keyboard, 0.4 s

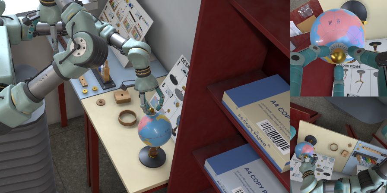R -249 922 1181, 0 100 0, -27 0 96, 142, tips 0 -82 147, 71 41 147, -71 41 147. L 107 1268 1211, 25 90 -34, -52 43 74, 35, tips 0 26 146, 22 -13 147, -22 -13 147. Base. Camera 1533, 5 70 71, 100 -7 0

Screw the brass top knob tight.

L> x11 thumb 0 -5 0 index -5 3 0 middle 4 2 0
